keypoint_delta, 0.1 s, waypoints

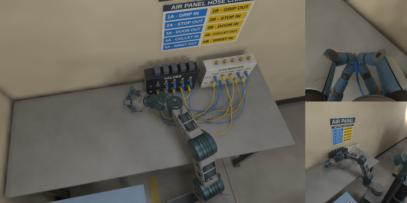R -125 1143 583, -65 68 34, 75 53 40, 14, tips 0 -15 157, 15 0 158, 0 18 158, -18 0 158. Base. Camera 1226, 0 89 45, 100 -1 0

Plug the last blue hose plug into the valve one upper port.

R550466478561509574544494548t500499500i500500500m500480490r519500490 B500500500
